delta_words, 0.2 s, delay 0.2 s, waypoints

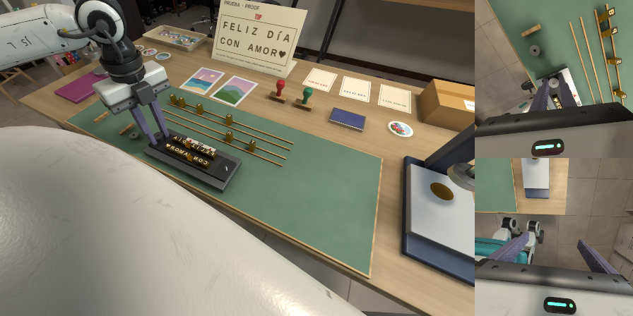R 390 139 -104, 0 100 0, 82 0 -58, 128. L -206 366 350, 1 100 -1, 68 0 73, 26. Base. Head 35 53. Camera 1178, 0 80 60, 100 0 0

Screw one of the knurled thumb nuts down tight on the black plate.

R right 0 L left 2 cw 51 close 26 B500500500
